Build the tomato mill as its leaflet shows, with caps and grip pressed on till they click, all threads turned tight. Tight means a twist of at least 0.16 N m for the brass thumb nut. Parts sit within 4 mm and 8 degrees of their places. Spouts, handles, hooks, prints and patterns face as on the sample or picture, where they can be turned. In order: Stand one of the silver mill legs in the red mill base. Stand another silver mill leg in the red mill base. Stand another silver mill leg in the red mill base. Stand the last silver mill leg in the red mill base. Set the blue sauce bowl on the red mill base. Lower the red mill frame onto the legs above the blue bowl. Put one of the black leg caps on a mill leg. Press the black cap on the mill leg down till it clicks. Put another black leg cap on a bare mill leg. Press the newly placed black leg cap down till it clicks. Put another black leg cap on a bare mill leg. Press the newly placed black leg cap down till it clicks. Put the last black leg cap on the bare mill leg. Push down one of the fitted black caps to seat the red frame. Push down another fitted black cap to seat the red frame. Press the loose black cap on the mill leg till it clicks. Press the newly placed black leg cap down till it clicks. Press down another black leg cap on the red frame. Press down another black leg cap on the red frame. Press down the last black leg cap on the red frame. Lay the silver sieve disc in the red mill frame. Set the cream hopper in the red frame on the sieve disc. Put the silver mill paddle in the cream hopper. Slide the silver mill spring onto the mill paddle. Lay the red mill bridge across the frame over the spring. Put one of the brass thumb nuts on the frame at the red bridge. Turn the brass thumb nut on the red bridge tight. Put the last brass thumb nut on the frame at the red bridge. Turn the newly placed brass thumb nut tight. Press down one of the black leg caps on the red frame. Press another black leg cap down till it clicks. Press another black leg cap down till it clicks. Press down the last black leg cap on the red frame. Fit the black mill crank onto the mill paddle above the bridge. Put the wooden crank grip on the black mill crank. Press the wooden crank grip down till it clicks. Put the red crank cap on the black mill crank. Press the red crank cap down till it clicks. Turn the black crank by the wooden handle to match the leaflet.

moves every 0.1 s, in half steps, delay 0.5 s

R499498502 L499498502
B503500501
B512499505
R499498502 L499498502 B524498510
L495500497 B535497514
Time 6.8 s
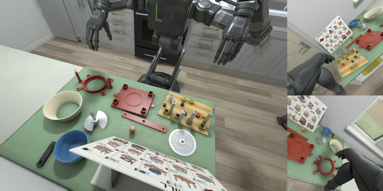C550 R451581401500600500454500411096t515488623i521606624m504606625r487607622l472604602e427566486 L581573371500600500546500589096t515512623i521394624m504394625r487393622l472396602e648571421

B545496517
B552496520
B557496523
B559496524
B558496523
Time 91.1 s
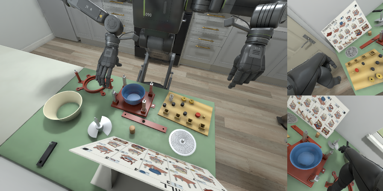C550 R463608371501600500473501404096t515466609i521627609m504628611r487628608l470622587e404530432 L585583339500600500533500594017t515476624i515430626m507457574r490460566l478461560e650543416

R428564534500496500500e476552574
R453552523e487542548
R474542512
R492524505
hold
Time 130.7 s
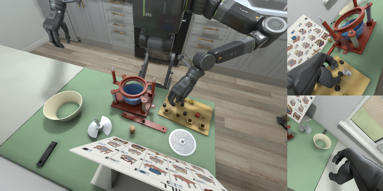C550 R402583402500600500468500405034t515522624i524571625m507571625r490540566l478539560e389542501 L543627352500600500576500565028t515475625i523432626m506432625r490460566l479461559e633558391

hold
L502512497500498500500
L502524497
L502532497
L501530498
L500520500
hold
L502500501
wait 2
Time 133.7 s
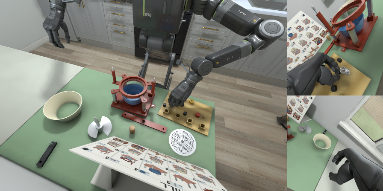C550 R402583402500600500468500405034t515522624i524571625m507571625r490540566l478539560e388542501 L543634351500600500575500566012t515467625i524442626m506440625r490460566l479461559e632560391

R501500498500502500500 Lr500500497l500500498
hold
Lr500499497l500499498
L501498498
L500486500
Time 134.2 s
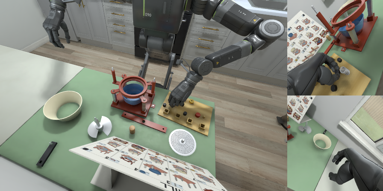C550 R402583402500600500468500405034t515522624i524571625m507571625r490540566l478539560e388542501 L543634351500600500575500566008t515465624i524442626m505441625r490460561l479460555e632560391

L499468502t501484494r500499499l500499499
L490446513500498500500t500491496l500499499e504476498
L478428524500496500500t500497499i500503499m501502499r499499499
L463416543500494500500t501496499i500504499r499499499
L451414554500492500500t500505503i501501501m501500502r500502510l501503508
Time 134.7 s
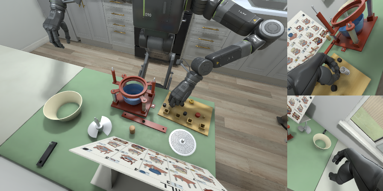C550 R402583402500600500467500406034t515522624i524571625m507571625r490540566l478539560e388542501 L543633351500600500575500566007t515464624i523443625m505441625r490459557l478459552e632560391

L442414561500492500500t500503503i501501501
L437418558500492500500i500503501m500501502
L422430551500492500500t500498501m500503501
L412444541500492500500t500496499i499503499m500502500r500499500e402498430
L438468521t501488496i498506498m499506498r500500498l500499498e427496451
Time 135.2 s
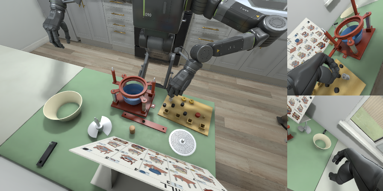C550 R402583402500600500467500406034t515522624i524571625m507571625r490540566l478539560e388542501 L538619357500600500573500568000t516456622i523447624m506447623r490458556l478458551e633556390

Lt501485494i498507497m499507496r500500497l501500497e466492479
L500500500t500495498i500503499m500503499r500500497l501500497
Lt501497499m500501499r500500497l501500497
L503498502
L504486505500502500500t501500500i500499500m500498500l500500499
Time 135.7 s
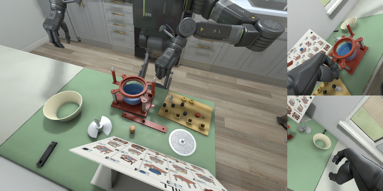C550 R402583402500600500467500406034t515522624i524571625m507571625r490540566l478539560e388542501 L520602369500600499568501573000t515459624i524449626m507448625r490460566l479461559e619555378

L508470510500504500500t500508500i501490501m500491500r500500502l500500502
L516446519500510500500t500515501i500484501m500484501r500499504
L523422528500514500500t500516500i500484500m500485500
L529400536500518500500i499490499r500500502l500500502
L533392538500518500500
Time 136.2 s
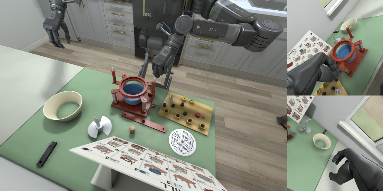C550 R402583402500600500467500406034t515522624i524571625m507571625r490540566l478539560e388542501 L519601370500600500568500573000t515458624i524450625m506449625r490460562l479461555e615554376

L540390531500520500500l500500502
L544394520500522500500
L547438484503524499500
L544496447503524499500e552506545
L529554429503524499500
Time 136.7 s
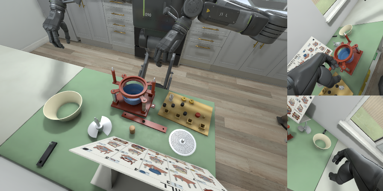C550 R402583402500600500467500406034t515522624i524571625m507571625r490540566l478539560e388542501 L523585376500600499575501566026t515474624i524433625m506432625r490460566l479461558e619547378

L514588434500522500500
L500608446500520500500
L496612453500520500500
L493614454499520502500
L495614455499520502500
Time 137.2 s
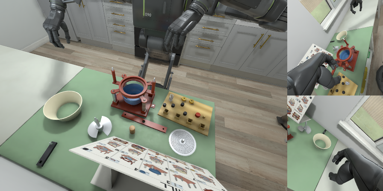C550 R402583402500600500467500406034t515522624i524571625m507571625r490540566l478539560e388542501 L533571373500600500586500551028t515475624i524432625m506432625r490460566l479461559e630540386

L494612456500518500500e482534487
L494612456498518499500
L493608458497518501500
L495602462499516502500
L498580473500512500500
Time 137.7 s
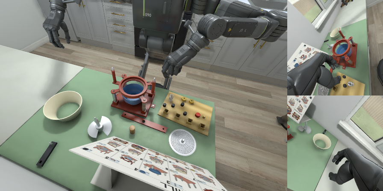C550 R402583402500600500467500406034t515522624i524571625m507571625r490540566l478539560e388542501 L533596361500600500594500535028t515475624i524432625m506432625r490460566l479461559e632550388

L499558486
L500530496
hold
L500500500499500502500
hold
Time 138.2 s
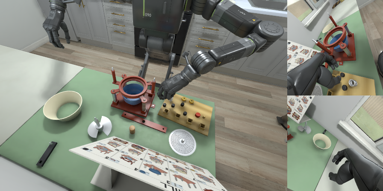C550 R402583402500600500467500406034t515522624i524571625m507571625r490540566l478539560e388542501 L531623351500600501598500521028t515475624i524432625m506432625r490460566l479461559e626559384

hold
L502510501
L501522503
L499530502
L500528500
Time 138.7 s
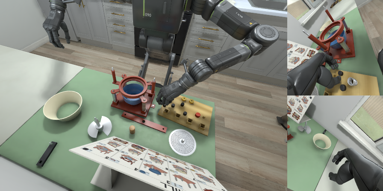C550 R402583402500600500467500406034t515522624i524571625m507571625r490540566l478539560e388542501 L531629349500600500598500519028t515475624i524432625m506432625r490460566l479461559e624563384

L500518500
hold
hold
hold
hold
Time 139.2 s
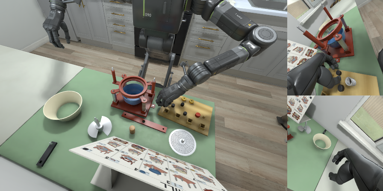C550 R402583402500600500467500406034t515522624i524571625m507571625r490540566l478539560e388542501 L531633350500600500598500519028t515475624i524432625m506432625r490460566l479461559e623564384

hold
L503496499
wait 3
Lt500498500i500502500m500502500
Lt500496500i500504500m500504500
Li500504500
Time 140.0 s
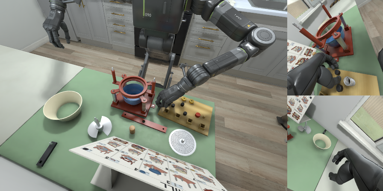C550 R402583402500600500467500406034t515522624i524571625m507571625r490540566l478539560e388542501 L531634350500600500598500519028t515475624i524432625m506432625r490460566l479461559e623565384

Lt500496500i500504500m500504500
Lt500497500i500504500m500504500
Lt499497500i500504500m500504500
Lt499497500i500504500m500504500
Lt500497500i500505500m500504500
Lt500499500i500505500m500504500
Li500501500m500501500
